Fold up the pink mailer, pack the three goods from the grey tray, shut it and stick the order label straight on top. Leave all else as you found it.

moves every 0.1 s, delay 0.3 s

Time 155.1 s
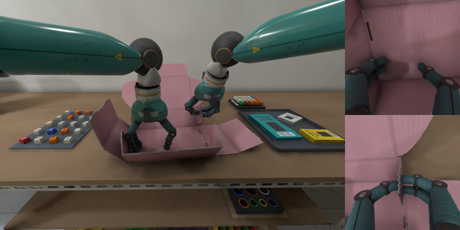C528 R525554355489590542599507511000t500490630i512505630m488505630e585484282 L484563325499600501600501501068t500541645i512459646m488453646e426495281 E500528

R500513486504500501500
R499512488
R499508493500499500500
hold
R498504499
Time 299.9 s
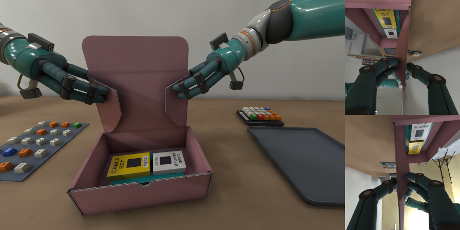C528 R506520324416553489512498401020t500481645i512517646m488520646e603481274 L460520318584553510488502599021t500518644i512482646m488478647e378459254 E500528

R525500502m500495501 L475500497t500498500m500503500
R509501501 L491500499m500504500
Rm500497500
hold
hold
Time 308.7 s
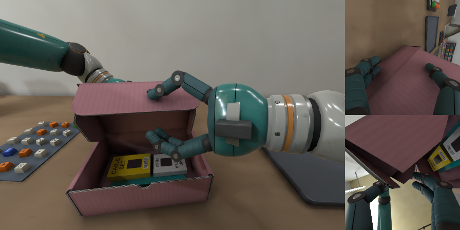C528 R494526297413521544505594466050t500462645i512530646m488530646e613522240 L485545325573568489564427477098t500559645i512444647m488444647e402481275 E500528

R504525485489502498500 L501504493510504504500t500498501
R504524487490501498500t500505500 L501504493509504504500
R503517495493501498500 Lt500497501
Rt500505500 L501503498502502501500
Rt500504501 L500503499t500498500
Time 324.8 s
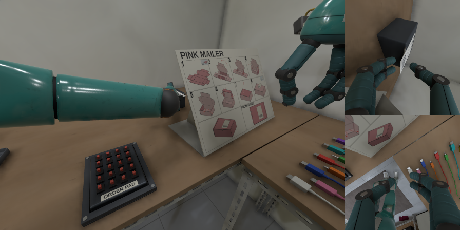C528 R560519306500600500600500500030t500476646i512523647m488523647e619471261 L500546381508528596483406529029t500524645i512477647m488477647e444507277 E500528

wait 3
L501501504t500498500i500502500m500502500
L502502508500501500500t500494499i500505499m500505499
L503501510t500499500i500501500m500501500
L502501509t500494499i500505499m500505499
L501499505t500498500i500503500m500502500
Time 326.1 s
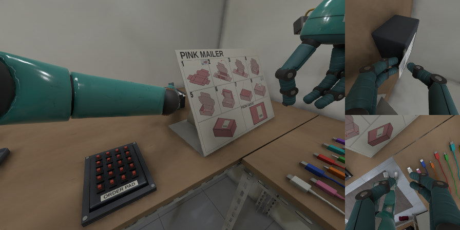C528 R560519306500600500600500500030t500476646i512523647m488523647e619471261 L501547387509528596483406529019t500518645i512483646m488482646e450506277 E500528

L499498500t500496500i500506500m500505500
L500498500t500495500i500506500m500506500
Lt500494500i500503500m500506500
Lt500495500i500501499m500506500
Lt500498499i500505498m500502499
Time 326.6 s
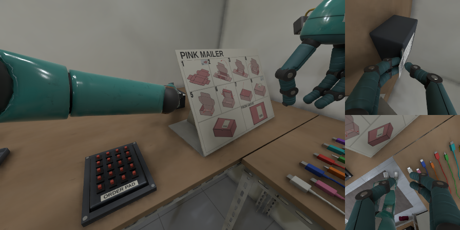C528 R560519306500600500600500500030t500476646i512523647m488523647e619471261 L500546387509528596483406529007t500512646i512488647m488488647e449506277 E500528

Lt500494496i500510496m500505497
Lt500489493i500515494m500509495
L500499500t500491495i500512495m500508496
hold
Li500510496
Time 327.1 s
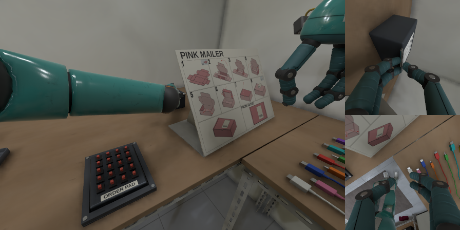C528 R560519306500600500600500500030t500476646i512523647m488523647e619471261 L500546387509528595483406529000t500507645i512489647m488493646e449506277 E500528

L500496499t500491496i500511496m500509496
L500494498t500490495i500512495m500511495
L498492499499500499500t500490495i500514494
L496488499i500516493
L494483498499500499500t500492496i500519491m500507497
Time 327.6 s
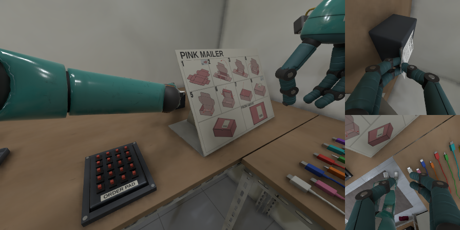C528 R560519306500600500600500500030t500476646i512523647m488523647e619471261 L501545386509528595483406530000t500504643i512490647m488495645e448506277 E500528

L492480496498500499500t500494497i500522490
L487476493497500498500i500522489
L482482489495500497500t500491496i500511495m500509496
L480484490494500497500i500509496
L481483491495500498500t500495498i500506498m500506498
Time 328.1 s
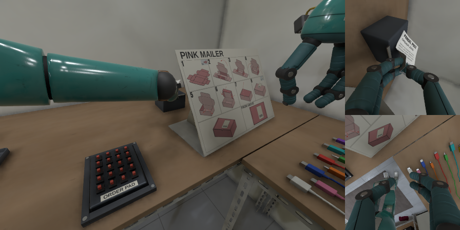C528 R560519306500600501600500500030t500476646i512523647m488523647e619471261 L498537384510531594481407533000t500504643i512495646m488495645e441503279 E500528

L481480490495500497500i500506497
L482481490495500497500i500507497
L488488494m500506497
hold
hold
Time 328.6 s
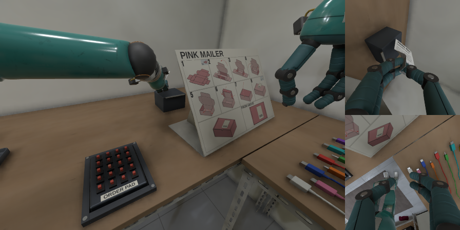C528 R560520306500600500600500500030t500476646i512523647m488523647e619472261 L488528378512540591476412542000t500504643i512494646m488495646e424496280 E500528

hold
hold
hold
hold
hold
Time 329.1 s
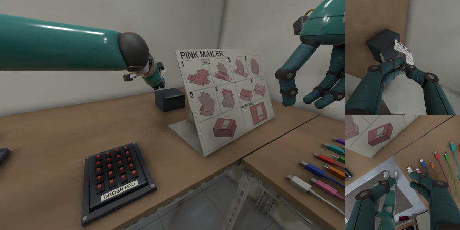C528 R560520306500600500600500500030t500476646i512523647m488523647e619471261 L486526377512541590476413543000t500504643i512494646m488496645e420494279 E500528

B499502501
B498505503
B497509505
B495513506
B493516508
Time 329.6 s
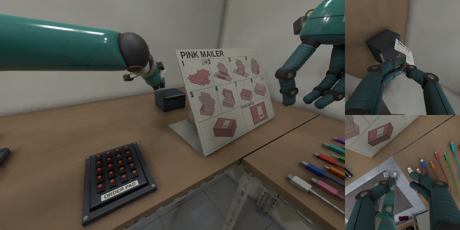C528 R560520306500600500600500500030t500476646i512523647m488523647e619471261 L486526377512541590476413543000t500504643i512494646m488496645e420494279 E500528

B492519510
B491522512
B490525514
B489528515
B488530516
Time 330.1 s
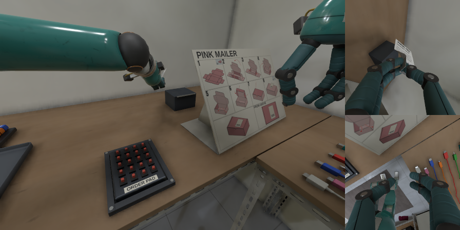C528 R560519306500600500600500500030t500476646i512523647m488523647e620471261 L486526377512541590476413543000t500504643i512494646m488496645e422494280 E500528

B487532517
B486534518
B485536519
B485537520
B485538521
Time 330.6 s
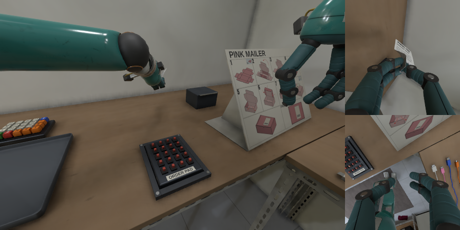C528 R560519306500600500600500500030t500476646i512523647m488523647e621471261 L486526377512541590476413543000t500504643i512494646m488496645e423494281 E500528

B484538521
B484539521
B484539520
B484538520
B484537520
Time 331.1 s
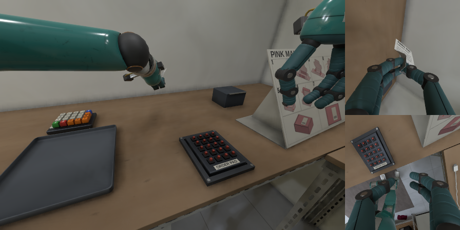C528 R560519306500600500600500500030t500476646i512523647m488523647e622471261 L486526377512541590475413543000t500504643i512494646m488496645e423494281 E500528

B485536520
B486535519
B487533518
B488531516
B488529515
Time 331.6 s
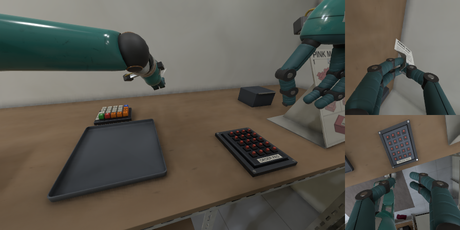C528 R560519306500600500600500500030t500476646i512523647m488523647e621471261 L486526377512541590475413543000t500504643i512494646m488496645e423494281 E500528

B489526514
B490523513
B492521511
Lt500496498i500508496m500507497 B493518509
B495514507
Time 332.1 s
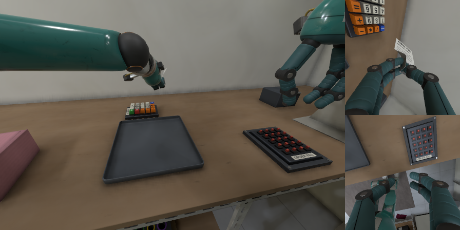C528 R560519306500600500600500500030t500476646i512523647m488523647e621471261 L486526377512541590475413543000t500504643i512494646m488496645e422494280 E500528

B496510506
B497507504
hold
B500502501
L501500500 B500503502
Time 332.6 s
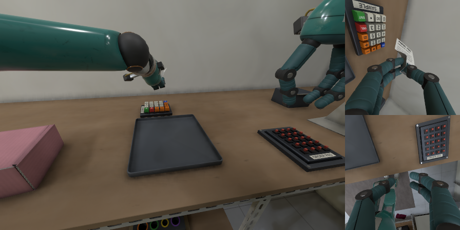C528 R560519306500600500600500500030t500476646i512523647m488523647e620471261 L486526377512541590475413543000t500505644i512495646m488496645e421494280 E500528

B500507504
B500511506
B500515508
B500518509
B500521511
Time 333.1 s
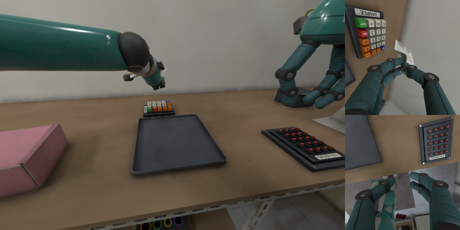C528 R560520306500600500600500500030t500476646i512523647m488523647e619471261 L486526377512541590476413543000t500505644i512495646m488496645e421494279 E500528

B500524512
B500527514
B500529515
B500531516
B500533517
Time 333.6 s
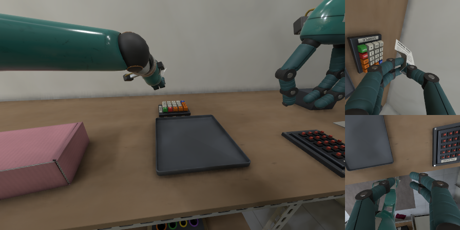C528 R560519306500600500600500500030t500476646i512523647m488523647e621471261 L486526377512541590476413543000t500505644i512495646m488496645e422494280 E500528

B500535518
B500537519
B500538520
B500539520
B500539520
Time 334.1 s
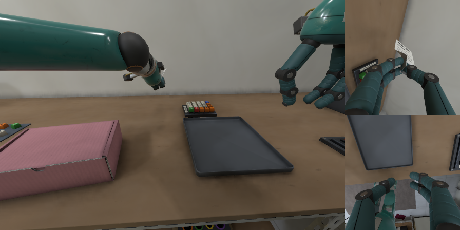C528 R560519306500600500600500500030t500476646i512523647m488523647e621471261 L486526377512541590476413543000t500505644i512495646m488496645e423494280 E500528

B500539521
B500539521
B500538520
B500538519
B500537519
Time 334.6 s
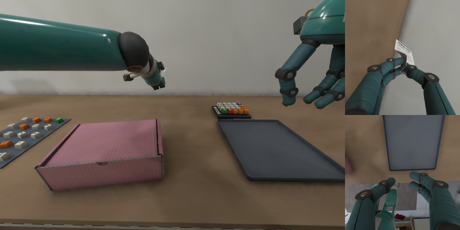C528 R560519306500600500600500500030t500476646i512523647m488523647e622471260 L486526377512541590476413543000t500505644i512495646m488496645e423494280 E500528

B500535519
B500533518
B500531516
B500529515
B500527514
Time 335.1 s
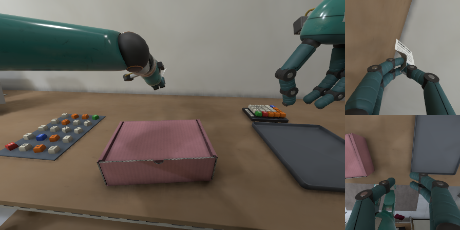C528 R560519306500600500600500500030t500476646i512523647m488523647e621471261 L486526377512541590475413543000t500505644i512495646m488496645e423494280 E500528

B500524512
B500521511
B500518509
B500515508
B500511506
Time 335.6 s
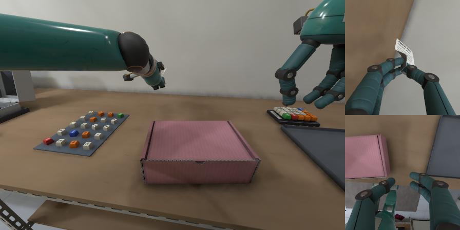C528 R560519306500600500600500500030t500476646i512523647m488523647e621471261 L486526377512541590475413543000t500505644i512495646m488496645e422494280 E500528

B500508504
hold
hold
hold
Li500506497m500507496
